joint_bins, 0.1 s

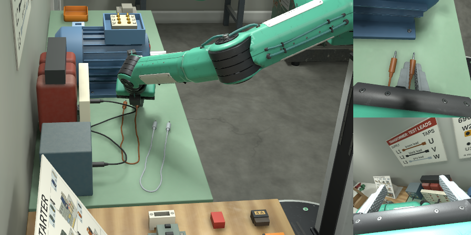R joints 46 38 -11 144 -129 84 49, 507 -178 544, 83 51 -22, 44 -85 -31, 110. L joints 68 5 -104 60 -63 44 -68, 593 -146 23, -17 -60 -78, -97 26 1, 11. Torso joints 733. Camera 876 1427 871, -22 -84 -49, -97 22 5

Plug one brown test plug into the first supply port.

127 128 128 128 128 128 128 255 138 136 120 145 122 114 156 0 129
